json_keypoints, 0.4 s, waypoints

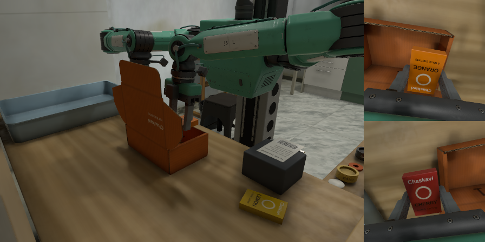R 534 -82 123, 13 -1 -99, 2 100 0, 56. L 545 151 122, 13 0 -99, 5 100 1, 56. Base. Camera 976 649 423, -60 -68 -41, -74 67 -2
{"right": {"points": [518.0, -81.2, 241.8, 533.2, -120.3, 123.0, 534.9, -43.9, 122.7]}, "left": {"points": [529.4, 150.6, 241.3, 546.8, 188.9, 122.6, 542.8, 112.7, 122.0]}, "base": [0.0, 0.0, 0.000]}

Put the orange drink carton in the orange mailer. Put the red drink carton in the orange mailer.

{"right": {"points": [517.7, -82.1, 241.6, 532.9, -119.8, 122.7, 534.6, -45.4, 122.7]}, "left": {"points": [541.2, 124.7, 236.0, 558.8, 161.9, 117.3, 556.7, 87.5, 117.0]}, "base": [-0.4, -0.5, 0.001]}
